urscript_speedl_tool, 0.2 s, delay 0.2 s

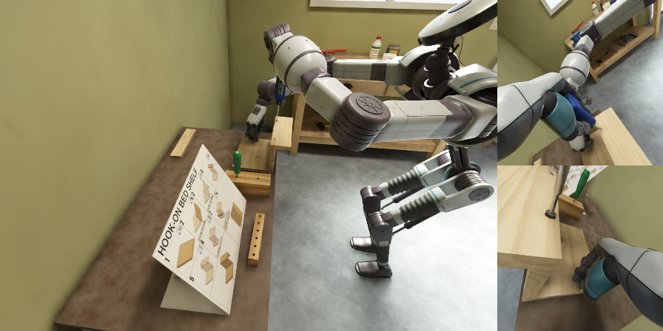R 43 691 1101, -1 100 -1, -63 -1 -77, 0, tips 19 58 144, 33 59 153, 4 61 153. L 146 409 1059, -2 100 0, -21 0 -98, 35, tips 23 -29 153, 31 -87 154, 7 -83 154. Base. Camera 727, 1 62 78, 100 -1 0

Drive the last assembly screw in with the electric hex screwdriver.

speedl(in_tool([0.000, 0.000, 0.000, 0.00, 0.00, 0.00]), a=5) # right
rq_move(255) # right
set_thumb([0.000, 0.000, 0.000]) # right
set_index([0.000, 0.000, 0.000]) # right
set_middle([0.000, 0.000, 0.000]) # right
speedl(in_tool([0.000, 0.000, 0.000, 0.00, 0.00, 0.00]), a=5) # left
rq_move(212) # left
set_thumb([0.000, 0.000, 0.000]) # left
set_index([0.000, 0.000, 0.000]) # left
set_middle([0.000, 0.000, 0.000]) # left
set_base([0.000, 0.000, 0.00])
